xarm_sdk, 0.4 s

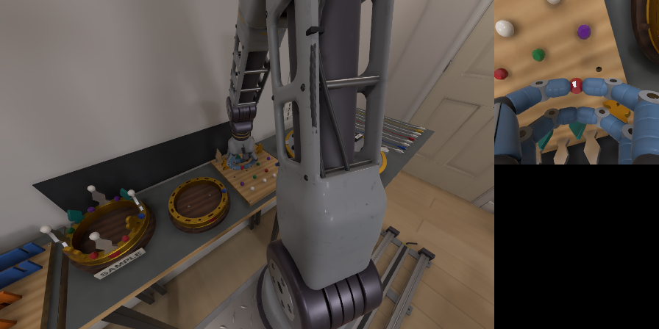R 721 -152 43, 9 -4 -99, 40 92 0, 11, tips 18 -13 130, 18 14 130, -18 6 130, -18 -6 131. Camera 301 139 487, 60 -46 -65, -61 -79 0
arm.set_servo_cartesian([720.7, -152.0, 43.1, -180.0, 5.9, 156.2])
arm.set_gripper_position(72)
arm.move_thumb(18.4, -13.1, 130.4)
arm.move_index(18.4, 13.5, 130.2)
arm.move_middle(-18.4, 5.7, 130.4)
arm.move_ring(-18.4, -5.6, 130.5)

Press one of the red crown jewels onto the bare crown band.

arm.set_servo_cartesian([700.6, -123.4, 51.0, -179.9, 6.0, 124.3])
arm.set_gripper_position(0)
arm.move_thumb(18.4, -6.3, 127.2)
arm.move_index(18.4, 2.6, 124.2)
arm.move_middle(-18.4, -6.1, 123.4)
arm.move_ring(-18.4, 4.7, 124.3)
